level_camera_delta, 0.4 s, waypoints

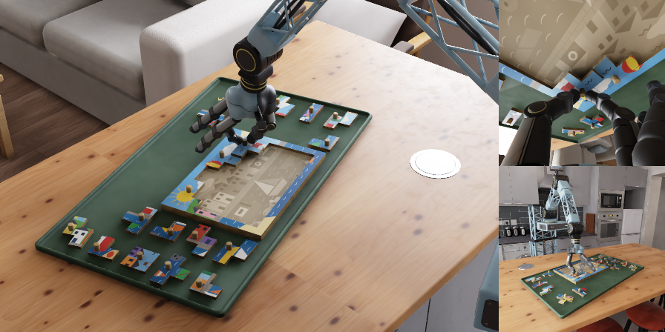R -36 1104 1664, -12 96 25, -98 -7 -20, 8, tips 0 -15 176, 30 115 164, 0 16 178, -30 119 162. Base. Camera 1160, -1 58 81, 100 3 0

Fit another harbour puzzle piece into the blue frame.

R500506500500500500492t500502499i500500500m500497499r500501499 B500500500
